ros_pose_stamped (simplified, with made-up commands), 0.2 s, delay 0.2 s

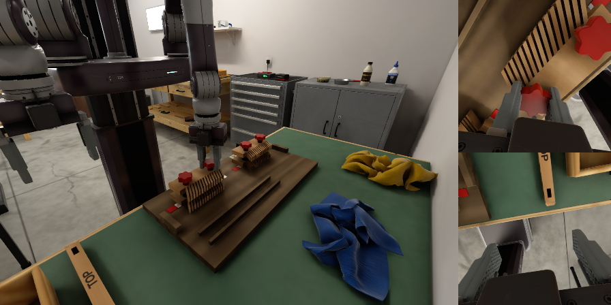R 300 -305 206, 1 0 -100, -1 -100 0, 94. L 376 3 92, -1 0 -100, -88 -47 1, 33. Base. Camera 755 -355 395, -58 68 -46, 76 65 -1
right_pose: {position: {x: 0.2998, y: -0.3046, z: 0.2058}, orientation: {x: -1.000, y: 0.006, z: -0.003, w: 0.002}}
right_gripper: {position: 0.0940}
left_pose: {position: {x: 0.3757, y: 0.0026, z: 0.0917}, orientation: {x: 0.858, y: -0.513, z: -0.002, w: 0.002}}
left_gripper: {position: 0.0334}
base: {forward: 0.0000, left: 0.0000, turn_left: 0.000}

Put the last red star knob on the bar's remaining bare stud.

right_pose: {position: {x: 0.3001, y: -0.3044, z: 0.2058}, orientation: {x: -1.000, y: 0.006, z: -0.003, w: 0.001}}
left_pose: {position: {x: 0.3757, y: 0.0033, z: 0.0879}, orientation: {x: 0.548, y: -0.836, z: -0.006, w: 0.002}}
left_gripper: {position: 0.0000}
base: {forward: 0.0000, left: 0.0002, turn_left: 0.000}
